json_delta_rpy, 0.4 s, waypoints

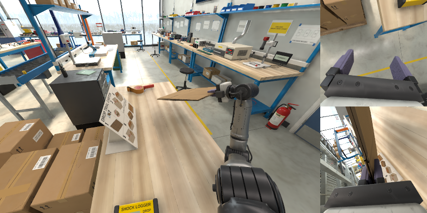R 92 -732 315, 70 -55 -45, -36 28 -89, 8. L 461 173 250, 6 -42 -91, -99 -14 0, 94. Base. Head -72 36. Camera 187 -84 644, 25 -77 -59, -95 -31 0

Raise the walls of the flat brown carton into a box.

{"right": {"position": {"x": -62.4, "y": -13.7, "z": -0.1}, "rotation": {"roll": -0.1, "pitch": -0.5, "yaw": -3.3}, "grip": 0.01}, "left": {"position": {"x": 0.0, "y": 0.7, "z": 0.1}}, "base": {"forward": 17.1, "left": 10.9, "turn_left": 3.0}}
